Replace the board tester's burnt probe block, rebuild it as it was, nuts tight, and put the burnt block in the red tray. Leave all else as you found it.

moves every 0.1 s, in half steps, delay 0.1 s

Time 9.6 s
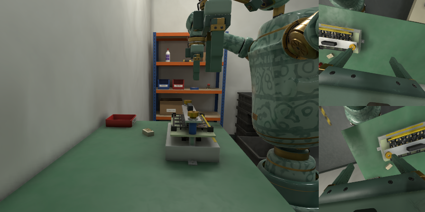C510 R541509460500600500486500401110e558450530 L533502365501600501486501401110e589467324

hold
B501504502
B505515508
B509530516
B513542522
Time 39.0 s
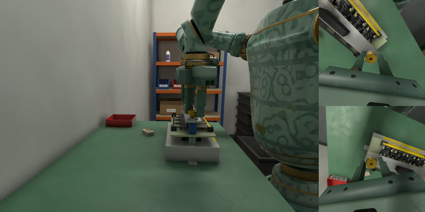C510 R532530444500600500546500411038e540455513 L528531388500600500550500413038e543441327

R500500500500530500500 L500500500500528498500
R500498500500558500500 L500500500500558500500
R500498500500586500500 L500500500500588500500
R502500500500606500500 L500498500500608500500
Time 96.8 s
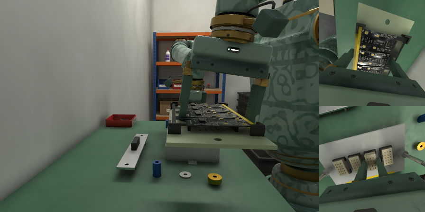C510 R530548422498600505507496600027e529480491 L527523333486599501401486507096e585471281

R500510502
R500506500
hold
hold
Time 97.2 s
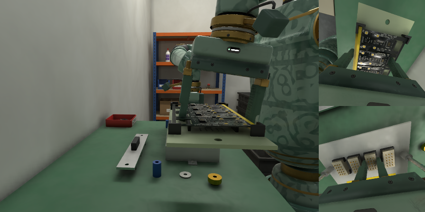C510 R530550422500600500507500600027e529481493 L527523332486599501401486507096e585471281

R500500500500502500510
hold
R502500500500500500500
R502498502
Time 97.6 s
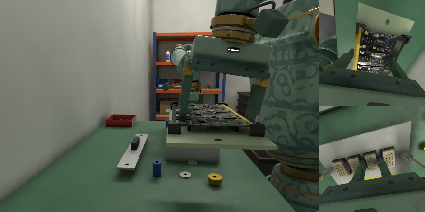C510 R530550422500600500507500600037e529482493 L527523332486599501401486507096e585471281

hold
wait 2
R500482500 L502496512
R500462500 L504498528
R500436500 L504498550
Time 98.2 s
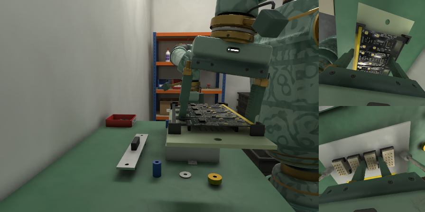C510 R530547422500600500507500600037e529479493 L527523334486599501401486507096e583471281

R500416502 L506498572
R500398502 L509498592
R503390504 L510500608
R506404517 L509500613
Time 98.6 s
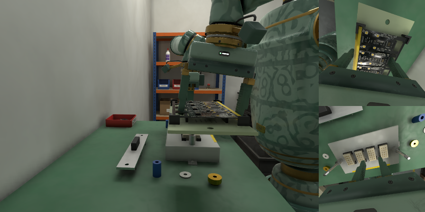C510 R530525422499600500507500600037e530466494 L528524354486599500401486506096e567466289

R506426538 L509500613e407464574
R510454567 L509500615
R515476593 L511498614
R517492605 L510498608
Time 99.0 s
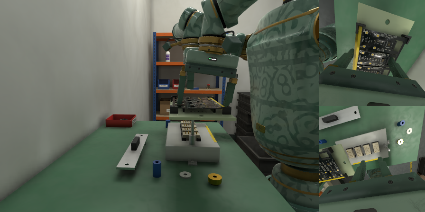C510 R531514433499600500507500600037e536459508 L530525375486599500401486507096e547459308

R518498600 L508498598
R516500576502498498500 L506500578
R510500549 L504500558
R505500524 L502502542
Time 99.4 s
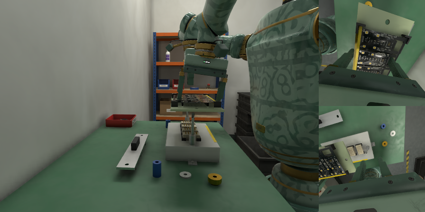C510 R535514452500600500506500600037e546460524 L531525395486599500401486507096e537456325

L503504534
L504506530
L503504524
L503500514
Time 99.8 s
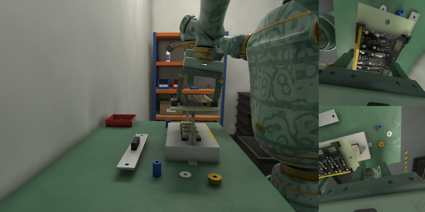C510 R535514454500600500506500600037e546460525 L531527402486599501401486507096e534456333

hold
hold
hold
hold
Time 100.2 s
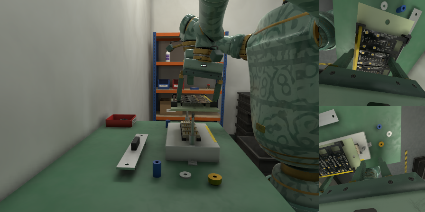C510 R535514454500600500506500600037e546460525 L532527403486599501401486507096e534456333

L502498510
L502500520
L503500526
L503500526
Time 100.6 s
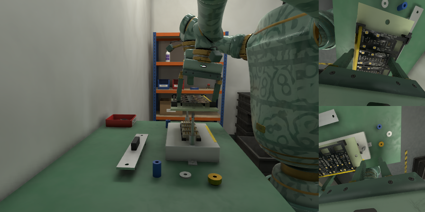C510 R535514454500600500506500600037e546460525 L532527407486599500401486507096e533456337

L504506520
L502510510
L501514504
L500516500
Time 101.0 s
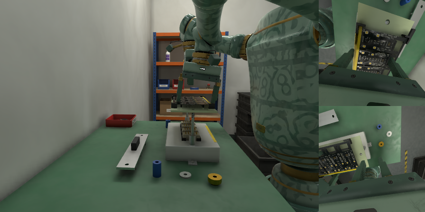C510 R535514454500600500506500600037e546460525 L532530410486599501401486507096e532457340

L502520500
L502522500
L502514500
hold
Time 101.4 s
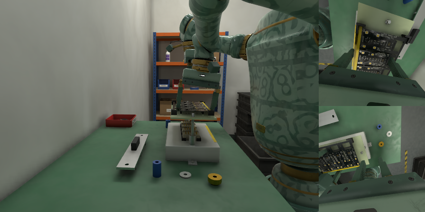C510 R535514454500600500506500600037e546460525 L532535410486599501401486507096e531461340

hold
L502512500
L502528502
L500538502
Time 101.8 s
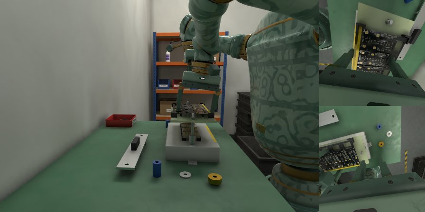C510 R535514454500600500506500600037e546460525 L532538410486599501401486507096e530463341

L500542500
L502534500
L502520500
L502508500
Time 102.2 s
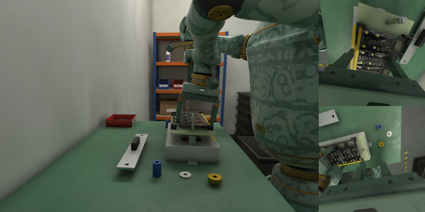C510 R535514454500600500506500600037e546460525 L532546410486599501401486507096e529469342

hold
hold
L500500500500500500510
L500500500500500500506
hold
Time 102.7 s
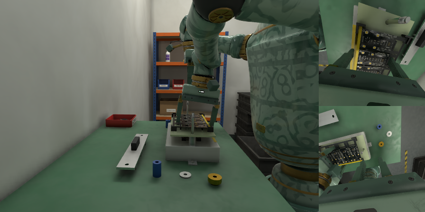C510 R535514454500600500506500600037e546460525 L532546410486599501401486507106e529469342

hold
hold
hold
L502490500
L504478499
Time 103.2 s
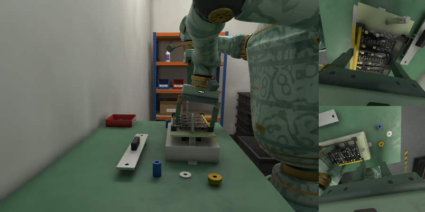C510 R535514454500600500506500600037e546460525 L532546410486599501401486507102e529469342

L506468499
R500498500 L506462499
R495498503500496500500 L504450499
R489498508500488500500 L502440500e509462492
